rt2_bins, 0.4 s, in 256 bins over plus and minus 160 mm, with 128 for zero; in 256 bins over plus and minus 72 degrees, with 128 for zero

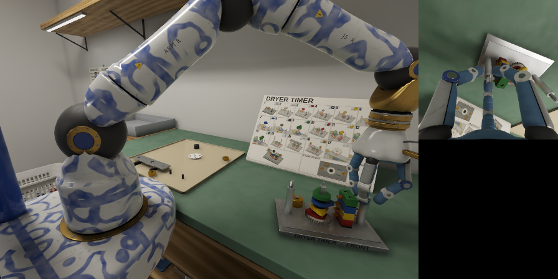R 388 -440 89, 0 1 -100, -19 98 1, 21, tips 0 -19 146, 15 8 146, -17 9 147. Base. Camera -96 -367 320, 79 55 -29, 57 -82 0

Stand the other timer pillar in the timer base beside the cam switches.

0 127 155 165 128 128 119 189 128 121 128 132 130 127 122 132 128 128 128 128
